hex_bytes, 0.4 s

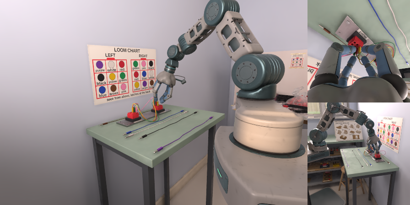R 23 181 917, -36 93 11, -63 -16 -76, 29, tips 0 -24 157, 24 0 158, 0 24 157, -24 0 158. Base. Camera 1120, -1 22 98, 100 4 0

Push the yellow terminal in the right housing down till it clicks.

7878867707A58FEA10B9180079B8008708007F8800860806798800800800800800
